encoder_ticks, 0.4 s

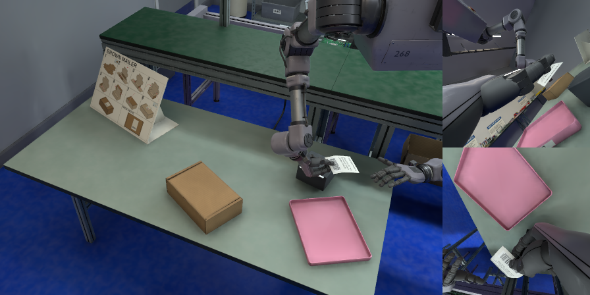R joints -57 2 103 52 -68 49, -90 -89 162, -20 97 -10, 2 -10 -99, 0, tips 15 42 124, 21 53 125, 5 51 125, -12 43 56, -28 40 51. L joints -35 9 64 111 -87 -156, -11 78 128, 26 -76 -59, -7 60 -80, 45, tips 113 -46 54, 26 -106 124, 5 -106 125, -15 -99 122, -39 -101 104. Torso joints 749. Base. Camera 912 -536 1112, -76 5 -65, 5 100 1
1397,2067,3217,2638,1275,2607,0,15,42,124,21,53,125,5,51,125,-12,43,56,-28,40,51,1653,2154,2777,3313,1053,271,45,113,-46,54,26,-106,124,5,-106,125,-15,-99,122,-39,-101,104,749,0,0,2048

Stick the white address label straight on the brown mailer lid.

1396,2069,3217,2640,1276,2608,0,17,56,119,20,45,122,5,44,122,-12,43,55,-27,40,51,1654,2152,2776,3312,1053,270,45,113,-46,54,26,-105,124,5,-106,125,-15,-99,122,-40,-101,104,749,-9,-71,2092
